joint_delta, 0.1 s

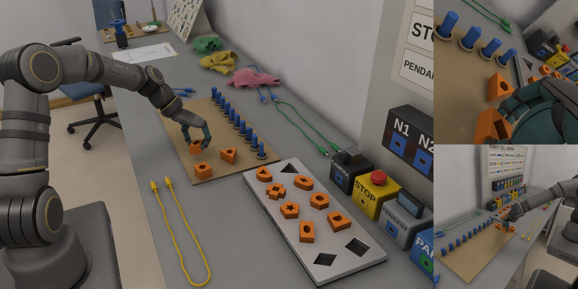R joints -70 32 -30 96 -27 53 97, 450 261 65, 0 0 -100, 81 -59 0, 23, tips 13 20 104, 20 56 105, 6 56 105. Torso joints 525. Base. Camera 249 -567 635, 25 79 -56, 94 -34 -7

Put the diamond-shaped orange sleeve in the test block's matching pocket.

R520428475527483521458486t502522493i499488496m500489495 B500500500
